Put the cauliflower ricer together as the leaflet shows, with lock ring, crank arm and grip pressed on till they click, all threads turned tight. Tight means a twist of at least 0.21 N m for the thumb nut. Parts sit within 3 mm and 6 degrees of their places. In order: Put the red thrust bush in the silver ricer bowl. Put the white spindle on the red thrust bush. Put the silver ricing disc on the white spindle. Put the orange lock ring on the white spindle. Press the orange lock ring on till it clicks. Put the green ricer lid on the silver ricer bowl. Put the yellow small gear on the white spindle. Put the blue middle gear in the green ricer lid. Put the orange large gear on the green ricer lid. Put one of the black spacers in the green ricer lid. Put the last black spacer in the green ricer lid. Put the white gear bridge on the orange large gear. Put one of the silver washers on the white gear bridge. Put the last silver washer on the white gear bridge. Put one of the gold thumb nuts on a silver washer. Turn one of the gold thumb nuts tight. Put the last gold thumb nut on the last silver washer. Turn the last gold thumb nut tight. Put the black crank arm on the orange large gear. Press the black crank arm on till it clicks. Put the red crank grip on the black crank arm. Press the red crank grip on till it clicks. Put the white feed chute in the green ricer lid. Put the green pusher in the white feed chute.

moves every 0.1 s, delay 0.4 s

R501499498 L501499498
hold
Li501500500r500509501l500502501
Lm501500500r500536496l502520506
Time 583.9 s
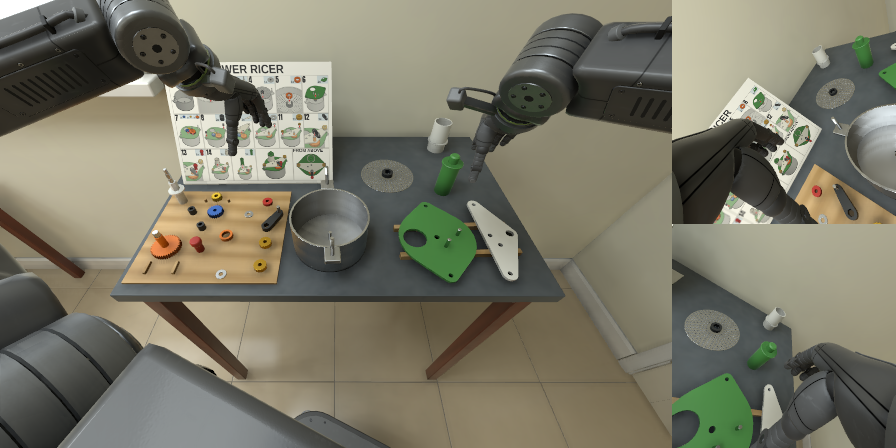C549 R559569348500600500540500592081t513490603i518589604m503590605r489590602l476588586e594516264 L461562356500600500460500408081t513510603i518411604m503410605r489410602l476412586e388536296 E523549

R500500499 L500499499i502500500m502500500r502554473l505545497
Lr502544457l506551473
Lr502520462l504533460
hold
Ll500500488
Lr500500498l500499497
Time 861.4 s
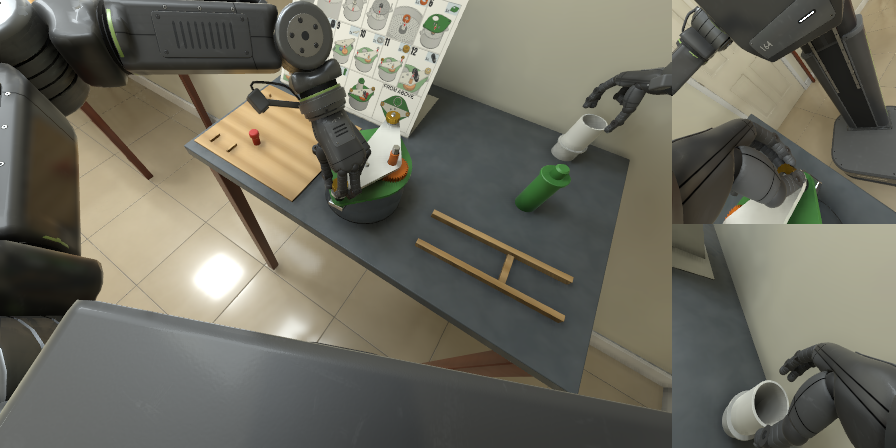C560 R637593369500600500497500600063t513502604i520577606m505577605r491533555l482533550e609545279 L499588319500600500443500582011t522470602i520450604m506444605r492465548l482466543e418536318 E510560

L499499502t491519505i501489501m501494500r500502507l501502505
Lt490527506i501484502m500489501r500501505
L499498502t489530506i501486501m500488501l500501502
L501498502t487529504m500493501r500500502l500500501
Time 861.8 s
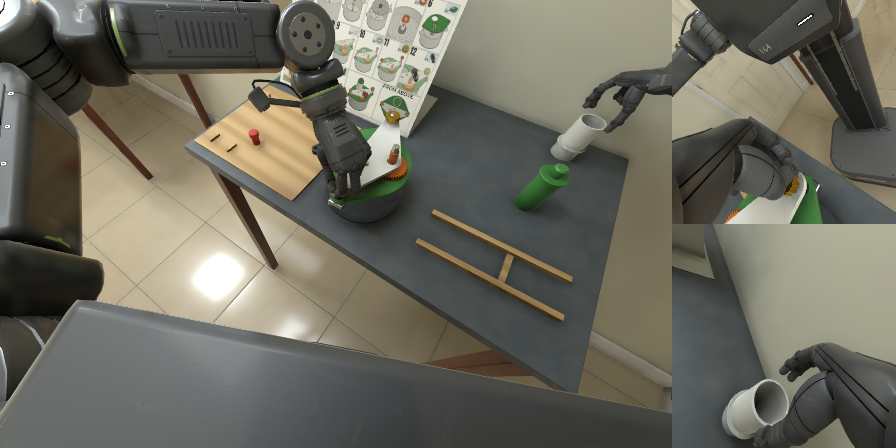C560 R636593369500600500497500600063t513502604i520577606m505577605r491533555l482533550e608545279 L499587319500600500445500584000t524458598i520453604m505447604r491464547l482465543e419536318 E510560

L501500503t485525501m500498500l500500501
L502500503t484520499
L503500504t482513498m500501500r500500502l500500501
L504500504t482507498l500500501
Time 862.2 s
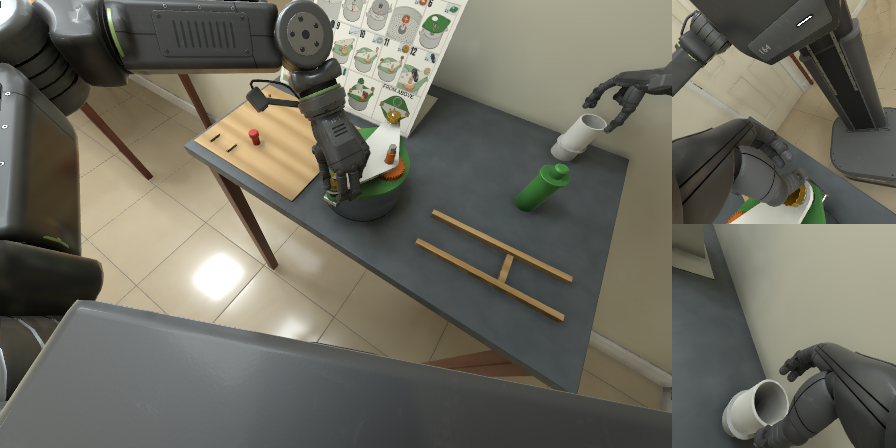C560 R636593369500600500497500600063t513502604i520577606m505577605r491533555l482533550e609546279 L498587319500600500445500583022t524473602i520439605m505438605r491466553l482467547e418536318 E510560

L504500504t482501499r500500501l500500501
Lt481499499
Lt481497498
Lt480496498
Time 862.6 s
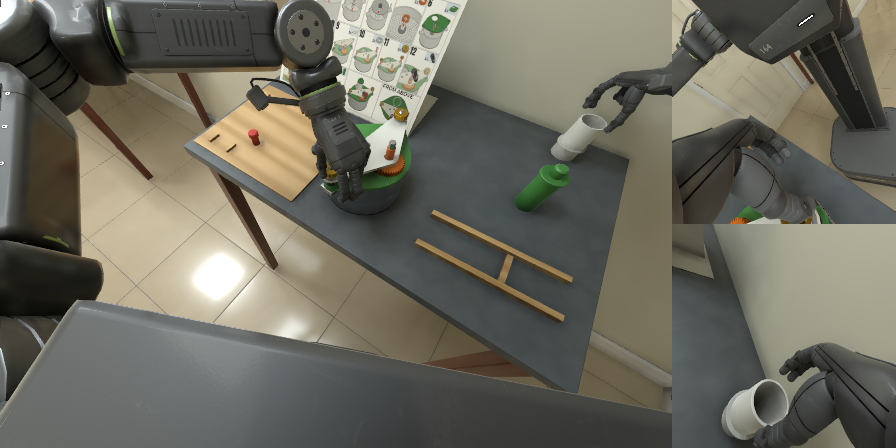C560 R636593369500600500498500600063t513502604i520577606m505577605r491533555l482533550e608545279 L498587319500600500444500583046t517495604i520436605m505436605r492466555l482467548e418536318 E510560

Lt479494497
Lt478493497
Lt477492497
Lt477492497
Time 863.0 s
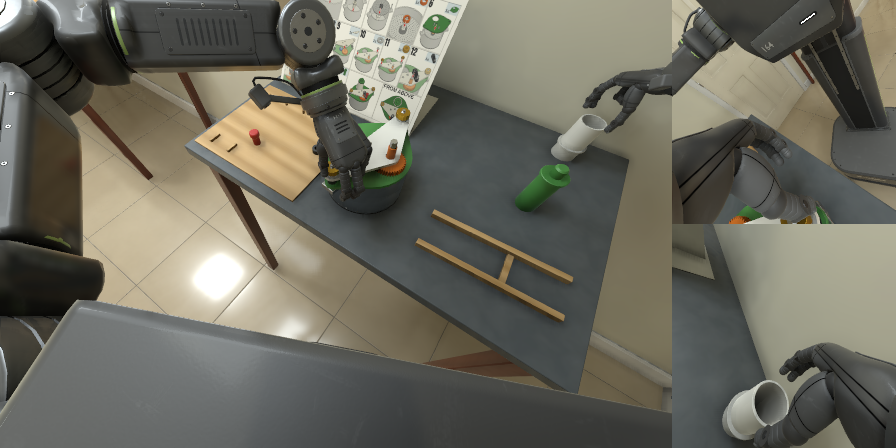C560 R637593369501600500498500600063t513502604i520577606m505577605r491533555l482533550e609545279 L499587320500600500444500583045t518494605i520436605m505436605r492466556l482467549e419536318 E510560

Lt482495497
hold
Lt489500498
L500499499t492502499
